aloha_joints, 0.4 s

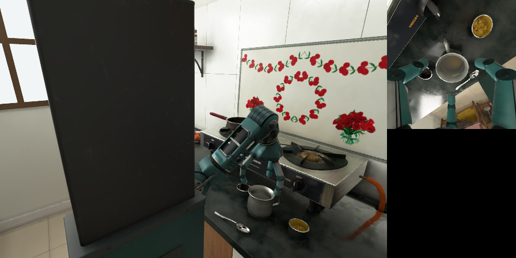R joints 117 33 105 27 -105 152, -87 -440 129, 0 0 -100, -28 96 0, 106, tips 0 -61 152, 53 31 153, -53 31 153. Torso joints 623. Base. Camera -434 101 503, 78 -56 -30, -58 -81 0
[2.036, 0.573, 1.833, 0.473, -1.826, 2.647, 0.71, 0.000, -0.061, 0.152, 0.053, 0.031, 0.153, -0.053, 0.031, 0.153, 0.623, 0.000, 0.000, 0.000]

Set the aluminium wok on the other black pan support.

[2.037, 0.573, 1.833, 0.473, -1.826, 2.647, 0.66, 0.000, -0.053, 0.152, 0.049, 0.028, 0.153, -0.049, 0.028, 0.153, 0.623, 0.000, 0.000, 0.000]
